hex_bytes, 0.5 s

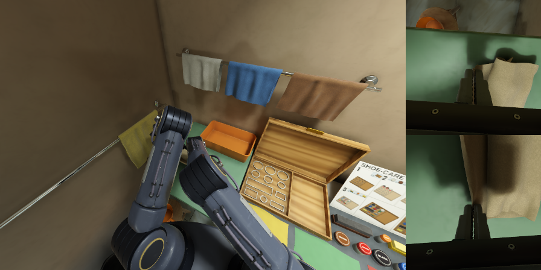R -35 697 418, 1 100 3, 50 -3 87, 2. L -212 698 525, 2 100 3, 50 -3 87, 3. Base. Head 15 45. Camera 736, 0 71 70, 100 0 0

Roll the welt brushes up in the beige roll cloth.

876825683748802803F7987582468174C7FA7FDF77800800800800800
